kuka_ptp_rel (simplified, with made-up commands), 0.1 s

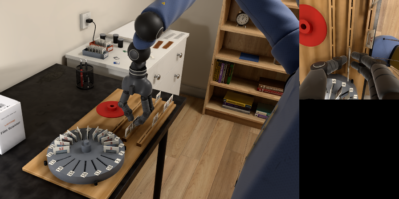R joints 125 23 -120 124 -60 18 -2, 605 -40 69, 1 0 -100, -98 -17 -1, 10, tips 0 -17 176, 15 15 177, -15 16 178. Torso joints 461. Camera 64 755 700, 45 -74 -50, -83 -55 7

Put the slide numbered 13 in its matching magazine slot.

GRIP(4.9)
SET_thumb({thumb_x 0.0, thumb_y 3.9, thumb_z 0.0})
SET_index({index_x 0.0, index_y -3.7, index_z 0.0})
SET_middle({middle_x 0.0, middle_y -2.0, middle_z 0.0})
